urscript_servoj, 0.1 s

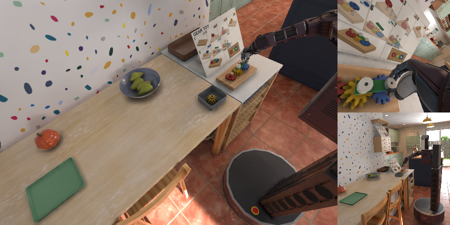R joints 87 44 -110 95 46 -68 97, 574 -221 99, 0 0 -100, 87 -50 0, 24, tips 10 20 104, 20 57 106, 5 57 105, -8 36 47, -19 35 43. Torso joints 627. Base. Camera 54 601 809, 54 -24 -81, -54 -83 -11
servoj([1.5158, 0.7633, -1.9135, 1.6509, 0.7945, -1.1870, 1.6971])
rq_move(179)
set_thumb([0.010, 0.020, 0.104])
set_index([0.020, 0.057, 0.106])
set_middle([0.005, 0.057, 0.105])
set_ring([-0.008, 0.036, 0.047])
set_little([-0.019, 0.035, 0.043])
set_torso([0.627])
set_base([0.000, 0.000, 0.0000])

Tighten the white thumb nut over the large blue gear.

servoj([1.5657, 0.7984, -1.8931, 1.7052, 0.8330, -1.2132, 1.6421])
rq_move(167)
set_thumb([0.011, 0.017, 0.104])
set_index([0.020, 0.061, 0.106])
set_middle([0.005, 0.060, 0.105])
set_ring([-0.008, 0.036, 0.048])
set_little([-0.019, 0.034, 0.044])
set_base([0.000, 0.000, -0.0004])
